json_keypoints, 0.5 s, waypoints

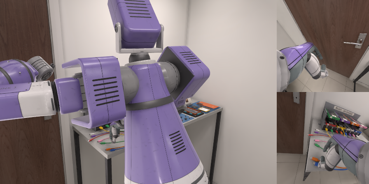R 348 -75 893, 7 22 -97, 92 -39 -2, 9, tips 17 30 106, 18 64 108, 7 44 74, -10 40 66. L 420 262 1132, 24 -25 -94, -71 -71 0, 12, tips 18 -28 106, 18 -66 108, 6 -44 74, -10 -40 66. Base. Camera -469 435 1428, 74 -62 -27, -64 -77 1
{"right": {"points": [338.7, -101.6, 1009.4, 334.2, -69.2, 893.0, 361.1, -80.7, 892.4], "thumb": [17.3, 29.7, 106.3], "index": [17.7, 64.3, 107.7], "middle": [6.5, 43.7, 73.7], "ring": [-10.0, 40.1, 65.7]}, "left": {"points": [390.8, 291.1, 1244.7, 408.4, 250.2, 1132.1, 431.1, 272.8, 1132.0], "thumb": [17.7, -27.7, 106.0], "index": [17.5, -65.9, 108.1], "middle": [6.4, -43.6, 73.9], "ring": [-10.1, -39.9, 65.7]}, "base": [0.0, 0.0, 0.000]}

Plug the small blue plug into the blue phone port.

{"right": {"points": [343.9, -72.8, 962.1, 336.7, -40.0, 846.0, 364.5, -48.6, 845.5], "thumb": [16.8, 29.1, 106.4], "index": [17.7, 64.1, 107.6], "middle": [6.5, 43.7, 73.9], "ring": [-10.0, 40.2, 65.0]}, "left": {"points": [390.7, 291.1, 1245.0, 408.2, 250.1, 1132.4, 431.2, 273.0, 1132.3], "thumb": [17.8, -27.3, 106.7], "index": [17.5, -66.1, 107.4], "middle": [6.4, -43.8, 74.1], "ring": [-10.1, -39.9, 65.8]}}
